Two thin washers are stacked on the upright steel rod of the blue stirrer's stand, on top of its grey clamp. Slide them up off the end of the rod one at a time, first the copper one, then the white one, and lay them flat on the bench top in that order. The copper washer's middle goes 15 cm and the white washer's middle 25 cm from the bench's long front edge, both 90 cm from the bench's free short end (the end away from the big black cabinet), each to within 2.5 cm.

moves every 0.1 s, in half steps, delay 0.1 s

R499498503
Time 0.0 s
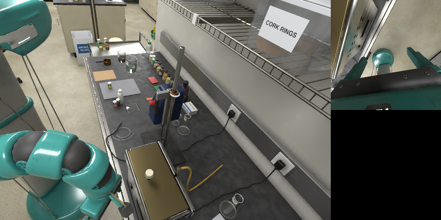C543 R474653297500600500465500406110e420595300

R503490505501500497500
R510478505502498492500
R522460507502496484500
R533442510502494477497
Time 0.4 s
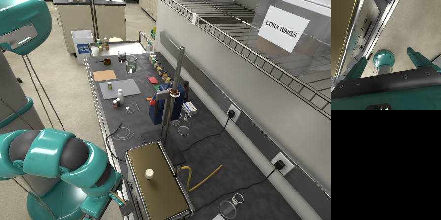C543 R477648297506600501466503406110e420594300

R544428512502494470500
R551418517503494465493
R555416519505492463500
R559416524502490463495
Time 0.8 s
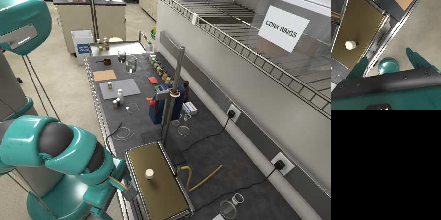C543 R488632300529596504473512405103e419592299

R561420527499490462500
R561426532501490461496
R562430536501492461500
R561436542499492462495
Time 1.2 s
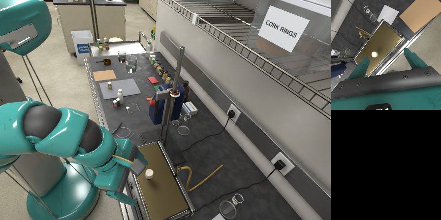C543 R501616305553585507483518403094e420591300

R559440547496490462500
R557446554496490462495
R551450560496490462500e539570563
R542454568496490462494e546588585
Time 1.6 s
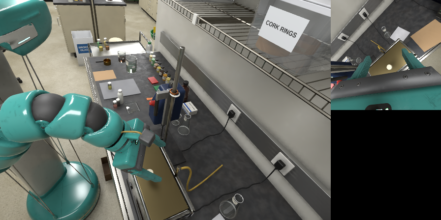C543 R512605315572569509495518402084e423594307

R540458579495492460500e544586607
R528464582494494466500e537570622
R514468579494494468494e530558626
R504474586493494471500e523548638
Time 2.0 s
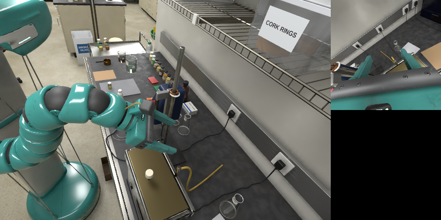C543 R518597331587549512506515401072e431610331

R495476594491494475496e513534644
R484478604491494479500e503520644
R476480609490492485496e493510639
R469480606491492489500e494502623
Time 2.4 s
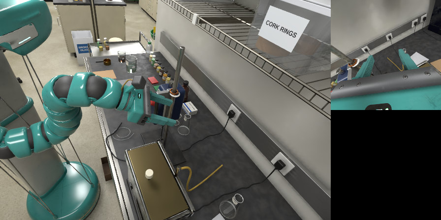C543 R515592351592535515513507401064e432615361

R468482600491492494500e494496604
R468486593492492498497e494492585
R468486586493490500500e491490570
R468486576494492502500
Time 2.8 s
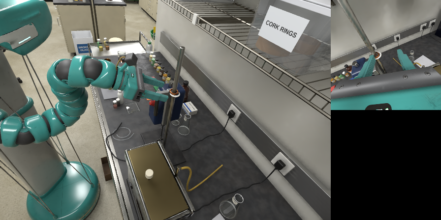C543 R509589370592533520520502402061e430613380

R476488559495494503500
R485492539498496504500
R492498517
R496500505498498501500
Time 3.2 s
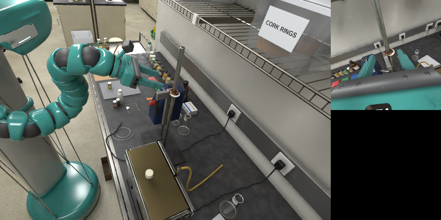C543 R506587378591536522523500403061e429611386

hold
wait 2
R498498504
R498500504500500500497
R505504504
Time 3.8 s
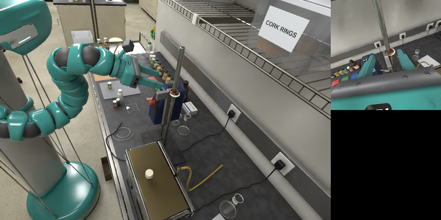C543 R506587378591536522524500403061e429610386

R517510503
R531518504500500500495
R539524505
R542526509502500499495
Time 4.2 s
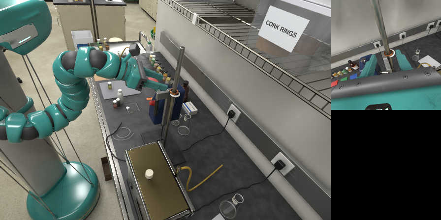C543 R512591379590537522524500403053e431614383

R541524511501500497494
R532518508
R520514506e519520485
R513510506
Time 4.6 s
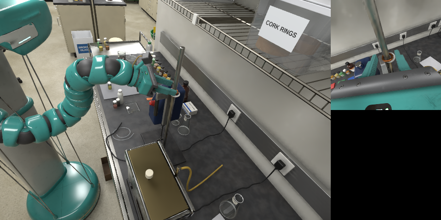C543 R520596380591536522524500403047e434619379

R512506507
R506502506500500500500
R499500503
hold
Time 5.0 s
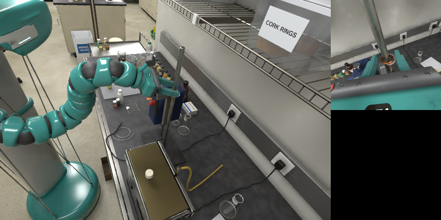C543 R521597381591536522524500403047e435620379

R498500501500500500494
hold
hold
R498500504500500500494
hold
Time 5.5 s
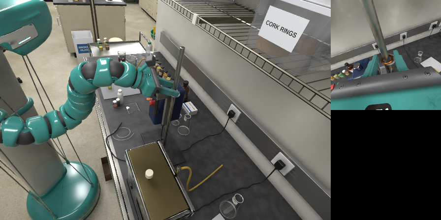C543 R521597380591536522524500403035e435620379

R499500503498500501494
hold
R498500501500500500494
hold
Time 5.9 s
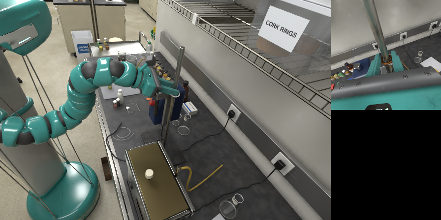C543 R522597381591536522524500403029e435620378

hold
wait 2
R498488501
R498474501
R497454502
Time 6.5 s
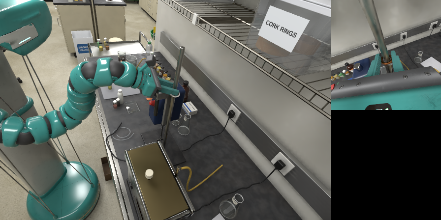C543 R522596381591536522524500403029e436618377

R497440502
R498426504
R498418504
R497410502
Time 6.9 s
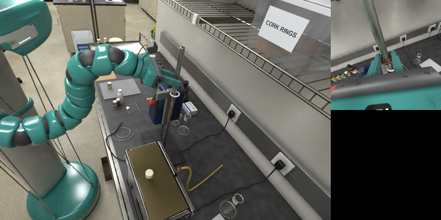C543 R522583381591536522523500403029e439606369

R495408503
R496410501
R495410503
R498410504499498498500
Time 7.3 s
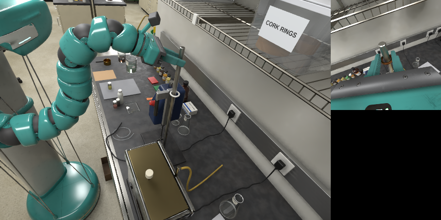C543 R522564381591537522523500403029e442588357

R495410510501498497500
R489426541503492491500
R482448574505486482500
R475488597505486482500
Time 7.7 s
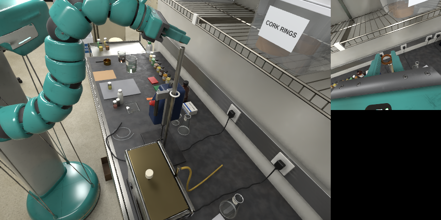C543 R520548386591533525527500404029e441576356

R468524605505486485500
R462546599502488489500
R461558590500492493500e465586611
R460564578499494496500e463582629
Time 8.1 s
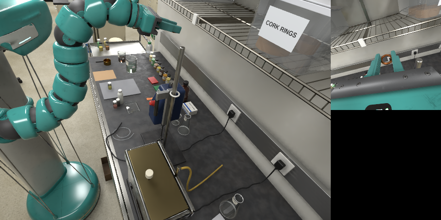C543 R514554406591523534536499407029e436592376

R462566573499496498500e454572631
R463568565498498501500e448560622
R465570559497500502500e442548609
R464572555495500503500e436544597
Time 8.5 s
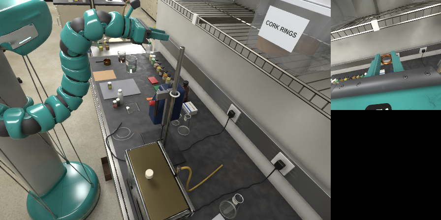C543 R506567420590522538539499408029e425605401

R462570551495500503500
R464572547496500505500
R464576547494500506500e449544572
R460582545494500506500e452548569
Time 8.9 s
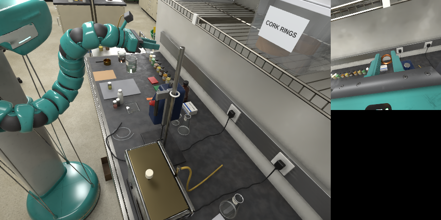C543 R499583430589525539541498409029e412614418

R457584545494500506500e448556563
R459592543495500508500e443560552
R458598542495500508500e436560544
R459604539494500509500
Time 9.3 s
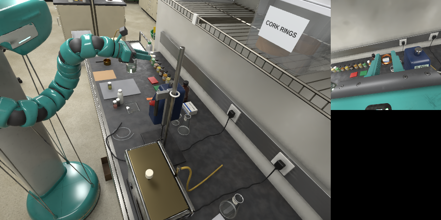C543 R491601439587530539542497409029e400626429

R458604535494500509500
R459606529495500508500
R460606526495500508500
R460608524495500510500
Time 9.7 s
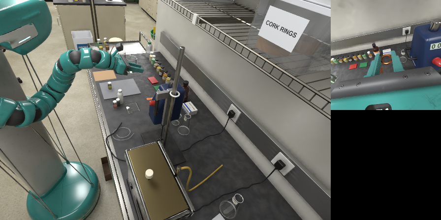C543 R483624446585536539543497410029e387640433

R462606522497500509500
R463608520497498509500
R463608517497498509500
R462608515495498510500
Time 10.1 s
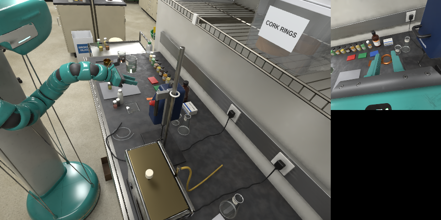C543 R475647451582543539544497410029e376653432

R462608515495500510500
R462608515497500509500
R464608511497498509500e463566476
R465608509497498509500e469566475
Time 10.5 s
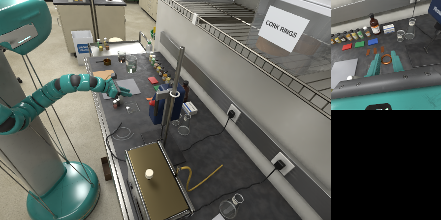C543 R467670454578549538544498410029e367666429

R464610507497500509500
R467608507497500509500
R468606506497500509500
R473602506498500508500
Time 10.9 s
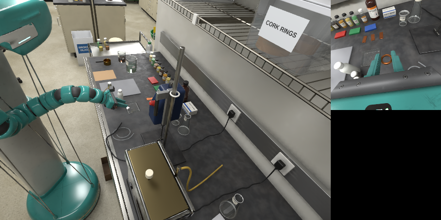C543 R460694456574556537545499411029e359677424

R479594504499500506500
R489580502
R496562501499498503500
R499544498
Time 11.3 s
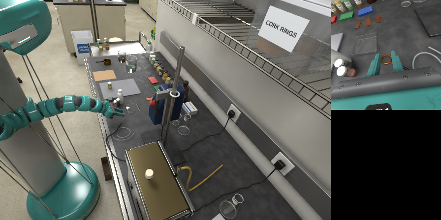C543 R457713457573559536545500411029e357685420

R500530500500500500500
R500522500
R498516501
hold
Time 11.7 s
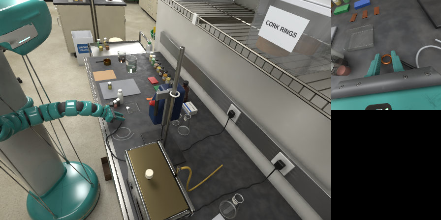C543 R457719456572559536545500411029e357687419

hold
hold
R503502501498500501513
hold
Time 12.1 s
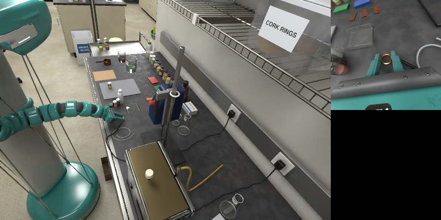C543 R457720456573558536545500411029e357688419

hold
hold
hold
hold
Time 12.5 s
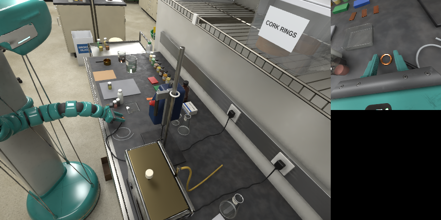C543 R457720456572559536545500411042e357688419

hold
hold
R501484502
R503466501500500500509
R509442492501504494500
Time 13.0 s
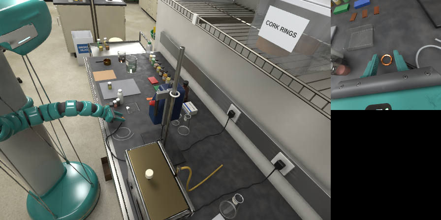C543 R457717456572559536545500411042e357686420

R517426482501508490500
R530412466501514483500e498470511
R540404452502518477500
R543402448502522475500
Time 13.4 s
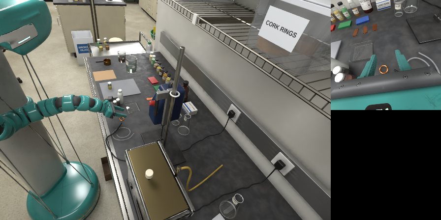C543 R463699449581550530537496407051e357680422

R544400447501524473500
R542398444500526471500
R539396443502526470500
R534396442502526470500
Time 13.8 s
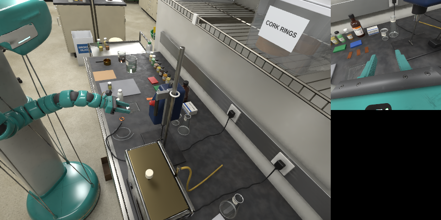C543 R471677437593532515518492402051e360677423

R529398443503526472500
R527396442501526473500e522484512
R524394441501526473500e527484511
R521396441502524475500
